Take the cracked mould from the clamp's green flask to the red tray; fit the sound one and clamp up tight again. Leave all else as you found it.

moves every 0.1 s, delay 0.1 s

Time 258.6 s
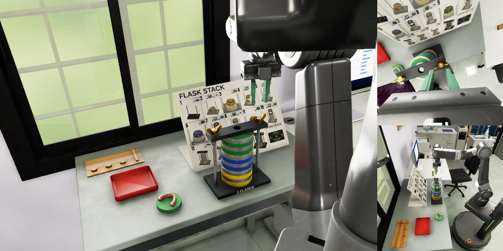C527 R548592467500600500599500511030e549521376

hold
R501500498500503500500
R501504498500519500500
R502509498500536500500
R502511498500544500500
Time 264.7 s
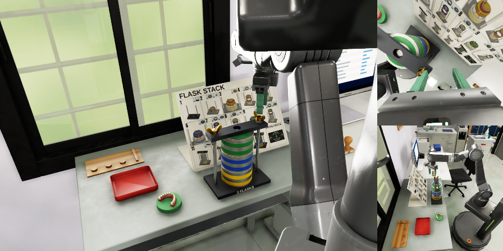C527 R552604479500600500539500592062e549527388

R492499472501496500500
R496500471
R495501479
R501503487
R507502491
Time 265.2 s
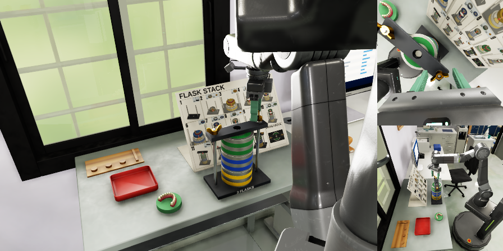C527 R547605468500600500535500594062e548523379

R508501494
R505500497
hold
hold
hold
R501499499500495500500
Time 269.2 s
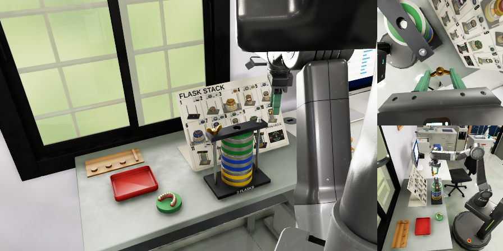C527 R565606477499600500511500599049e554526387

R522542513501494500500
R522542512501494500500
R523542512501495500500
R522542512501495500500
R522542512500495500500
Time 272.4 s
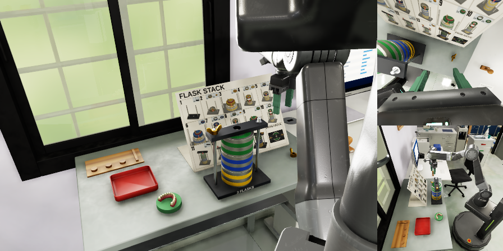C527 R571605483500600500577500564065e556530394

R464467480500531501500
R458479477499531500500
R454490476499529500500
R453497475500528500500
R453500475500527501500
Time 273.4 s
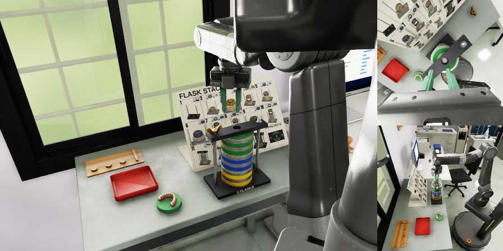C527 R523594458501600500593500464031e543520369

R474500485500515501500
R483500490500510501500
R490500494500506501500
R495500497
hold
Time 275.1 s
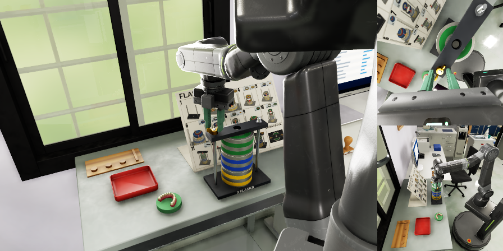C527 R512606452500600500587500450031e539520368

R500500499500453500500
R501499498500452500500
R501499498500452500497
R501499499500455500531
R501499499500472500500
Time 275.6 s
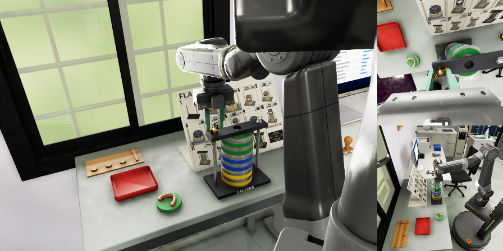C527 R512606452500600500593500535031e539520368

hold
R501499499500499500500
hold
hold
R501500500
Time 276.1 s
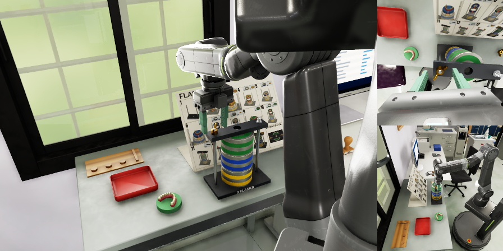C527 R512606452500600500586500550062e539520368

R506500502
R513500504500499500500
R523499497500498500500
R529498491500496500500
R526498502500495500500
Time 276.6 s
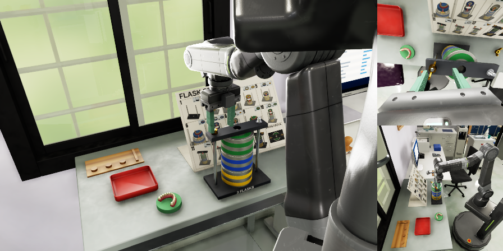C527 R519606452499600499585501552062e541519368

R517499520500495499500
R500500530500496499500
R483500529501496500500
R473499514501495500500
R472499494501495500500
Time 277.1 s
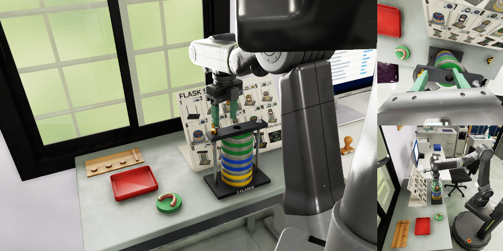C527 R520605463500600499580501560062e540522375

R486499477501496500500
R503499469501496501500
R520499476500496501500
R529499491500495500500
R522499512499495500500
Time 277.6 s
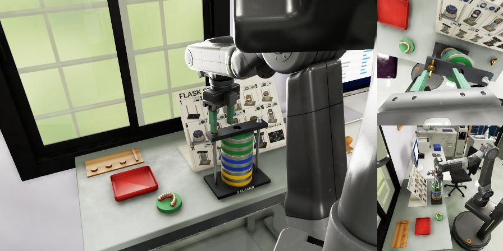C527 R520605453500600500574500567062e541519368

R509499527499495500500
R490499529500495500500
R475499521501496500500
R471499504501496500500
R477500485501496500500
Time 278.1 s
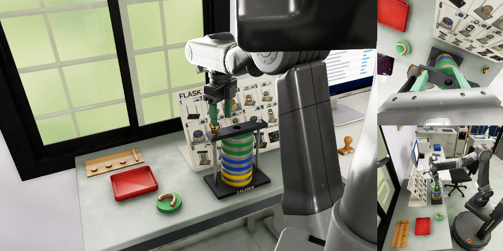C527 R517605464500600499568501574061e539523377

R495498473501496500500
R512498471500495500500
R525499483499495501500
R529499501500495501500
R517499519500495500500
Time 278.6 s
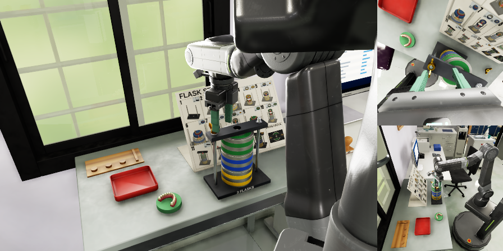C527 R520605455499600500561500579062e541520369

R500499529500496499500
R481500525500496499500
R470500512500495500500
R472499493500495500500
R484499477500496500500
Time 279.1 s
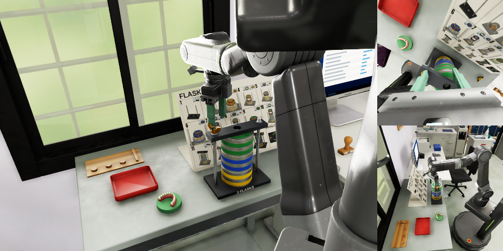C527 R514605465500600499553500585061e537524378

R504498472501496501500
R521498476500496501500
R529499492499495500500
R525499511500495500500
R508500524500495500500
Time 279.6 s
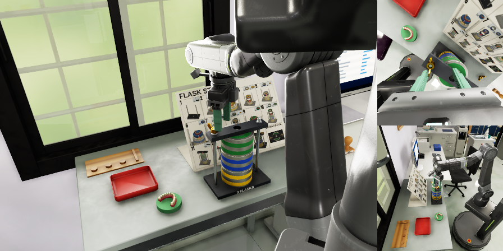C527 R520604456500600500545500589062e541520370

R491500528500495500500
R475500518500496500500
R468499503501496500500
R478499484501495500500
R493499472501496500500
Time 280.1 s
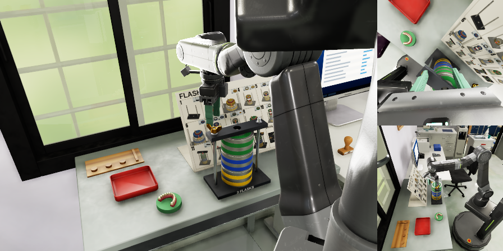C527 R511604464500600500537500593061e536524378

R498500471500498500500
R497501479
R501502488
R507502492
R508501495
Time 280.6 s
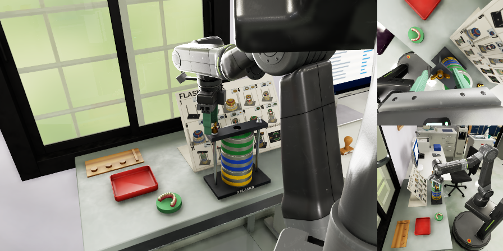C527 R510605453500600500534500594062e538520369

R505501497
hold
hold
R501499499
hold
R501499499500500500468
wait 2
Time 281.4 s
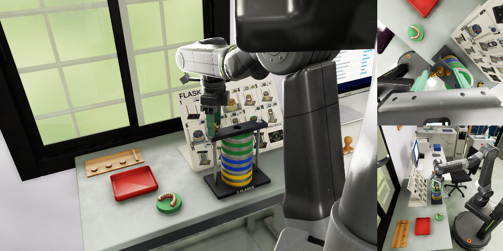C527 R512606452500600500534500594062e539520368

hold
hold
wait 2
R500498499
R500496499
R501494499
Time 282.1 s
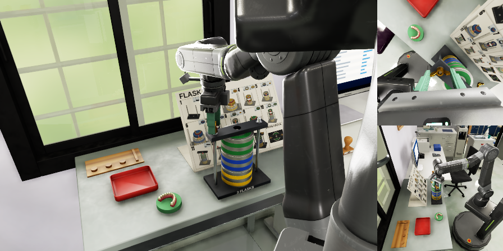C527 R512605452500600500534500594049e539520368

R501493499
R501494499
R501494499
R500494499
R500495499
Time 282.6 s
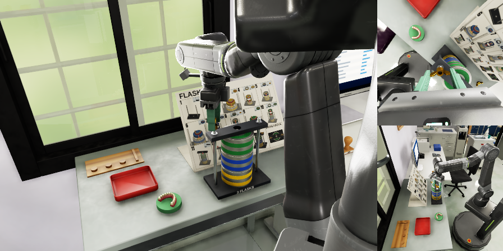C527 R512602452500600500534500594049e540520367

hold
hold
hold
R497497494500501501500
R491494488500502501500
R484493479501503500500
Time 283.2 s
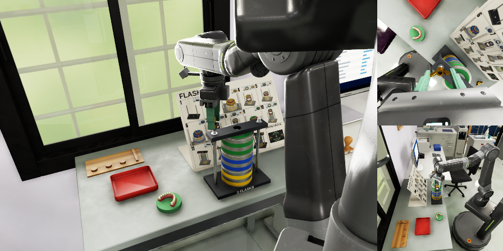C527 R511601451500600499535501594049e540519366

R478496472500504500500
R474502467500505500500
R473511465500507500500
R477525471500507500500
R483538479499506501500
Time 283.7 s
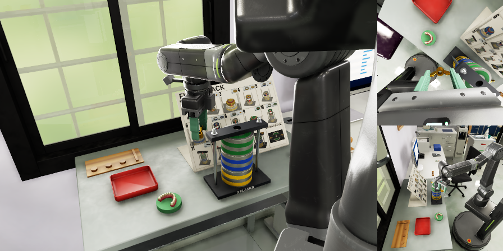C527 R499602436500600501543499590049e540517357

R490546487499506501500
R494548491500506501500
R496549493500506500500
R496549493500505500500
R495548494500505500500
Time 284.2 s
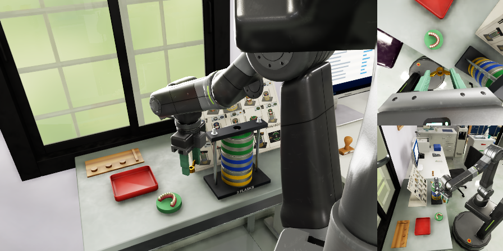C527 R493627429500600500553500585049e533519361

R496547494500505501500
R497544495501505501500
R498539495501504500500
R499532496500503500500
R499525498
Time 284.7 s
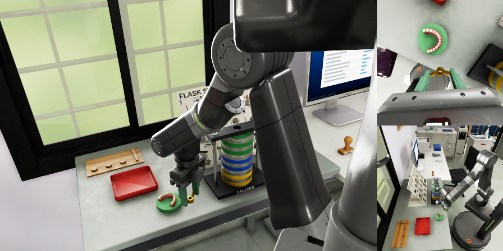C527 R490652426500600500561500579049e522525371

R500516499
R500509499500501500515
R501504499
R501502500
hold
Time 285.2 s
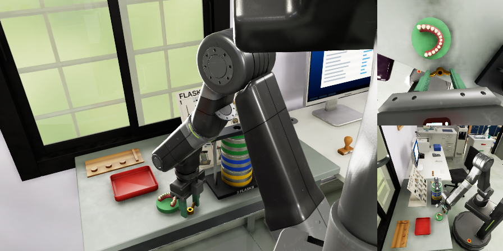C527 R490661425500600500563500578049e517529376

hold
hold
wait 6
R501490500500498500500
R502479501500496500500
R504466502500492500500
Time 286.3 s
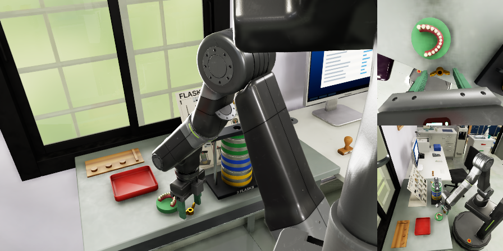C527 R490660425500600500562500579064e518528375

R505456503500489500500
R506451503500487500500
R506449504500486500500
R506449504500485500500
R506449504500485500496
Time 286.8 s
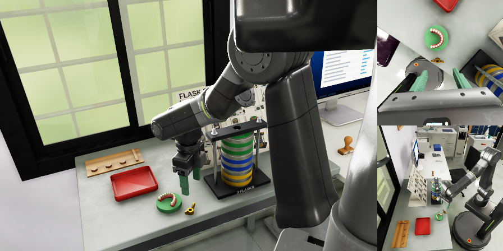C527 R492636427500600500544500590064e530521364

R507449505500485500500
R509449506500485500500
R515453511500483500500
R522459517500482500500
R530471524500482499500
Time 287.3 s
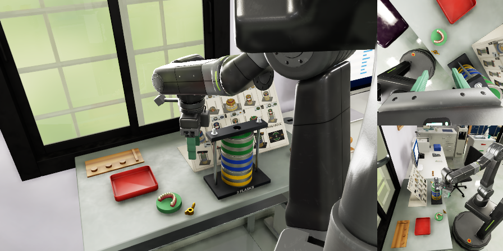C527 R497608431499600500515500599060e540517356

R537482529500482499500
R540492531500484500500
R540498531500485500500
R538501529500486500500
R534500527501488499500
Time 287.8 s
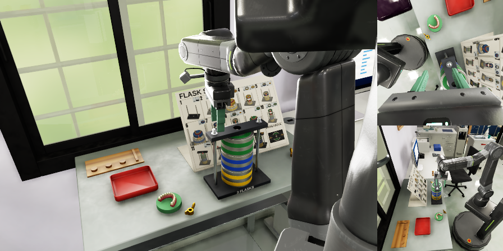C527 R516599447499600499482500598060e543518362

R528500522501490499500
R522500516500492500500
R516500511500495500500
R510499506501497500500
R504499502
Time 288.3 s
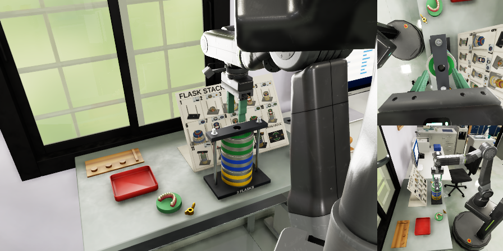C527 R530599459499600499465501594060e544520370

hold
hold
R501499499
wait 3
R500508499
R500517499500500499500
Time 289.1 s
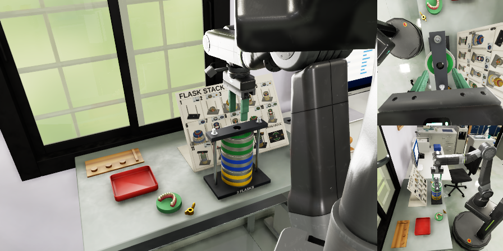C527 R531599460499600500464500593060e545520370

R500523499
R500524499
R501518499
R501511498500500500468
R500505498
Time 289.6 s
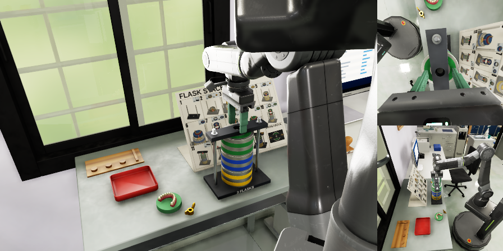C527 R531610460500600500464500593060e543521373

R500502499
hold
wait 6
R501499499
R501493499
R501486499
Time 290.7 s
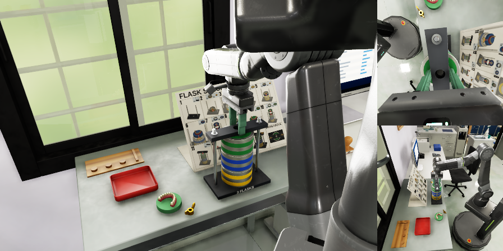C527 R531612460500600500464501593044e543521374

R500477499
R500471499
R500474499
R501483499
R501491499
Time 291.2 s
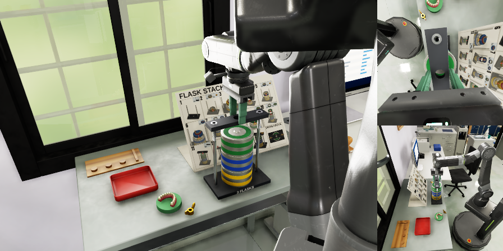C527 R531602460500600500464501593044e544520371

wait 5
R500497498
hold
hold
hold
R507496499
